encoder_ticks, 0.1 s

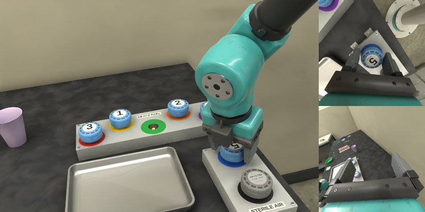R joints 0 7 142 7 -52 161, 522 -341 307, 99 -5 -15, -6 -99 -8, 94. L joints -24 47 107 -6 35 89, 547 -2 60, -13 -22 -97, -85 52 0, 59. Camera 624 459 442, 12 -84 -53, -99 -10 -6
2051,2125,3662,2127,1460,3878,94,1773,2586,3269,1980,2450,3064,59

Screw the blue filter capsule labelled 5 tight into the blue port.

2051,2125,3662,2127,1460,3877,94,1772,2570,3311,1954,2366,3314,59
